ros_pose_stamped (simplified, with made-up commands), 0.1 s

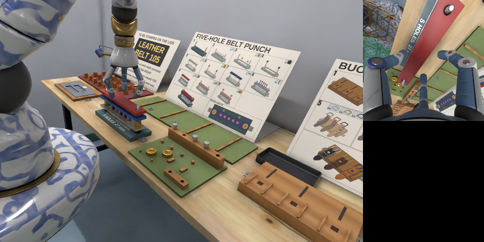R 414 188 119, -1 1 -100, 100 0 -1, 69, tips 0 -44 147, 36 21 146, -36 21 146. Base. Camera 29 -448 386, 66 61 -44, 72 -69 10
pose: {position: {x: 0.4142, y: 0.1877, z: 0.1193}, orientation: {x: -0.709, y: -0.705, z: 0.000, w: 0.004}}
gripper: {position: 0.0687}
thumb: {thumb_x: 0.0000, thumb_y: -0.0443, thumb_z: 0.1465}
index: {index_x: 0.0359, index_y: 0.0208, index_z: 0.1464}
middle: {middle_x: -0.0357, middle_y: 0.0206, middle_z: 0.1463}
base: {forward: 0.0000, left: 0.0000, turn_left: 0.000}

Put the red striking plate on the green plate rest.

pose: {position: {x: 0.4139, y: 0.1872, z: 0.1008}, orientation: {x: -0.709, y: -0.706, z: 0.000, w: 0.004}}
gripper: {position: 0.0760}
thumb: {thumb_x: 0.0000, thumb_y: -0.0461, thumb_z: 0.1467}
index: {index_x: 0.0396, index_y: 0.0231, index_z: 0.1465}
middle: {middle_x: -0.0401, middle_y: 0.0231, middle_z: 0.1463}
base: {forward: 0.0001, left: -0.0001, turn_left: 0.000}
